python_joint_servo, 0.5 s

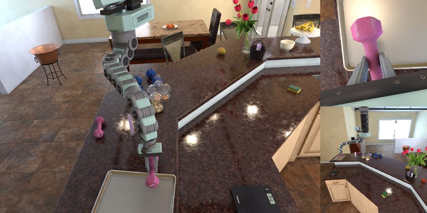R joints 1 31 -28 -2 -3 -24 29, 649 435 121, 18 9 -98, 46 -89 0, 28. Torso joints 538. Base. Camera 1239 824 1008, -72 -38 -58, -43 90 -6
arm.servo_j([0.023, 0.542, -0.494, -0.038, -0.053, -0.422, 0.507])
arm.gripper.move(0.028)
torso.move(0.538)
base.move(0.000, 0.000, 0.000)

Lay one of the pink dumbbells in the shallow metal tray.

arm.servo_j([0.024, 0.544, -0.496, -0.036, -0.050, -0.426, 0.509])
arm.gripper.move(0.000)
base.move(0.037, 0.007, -0.069)
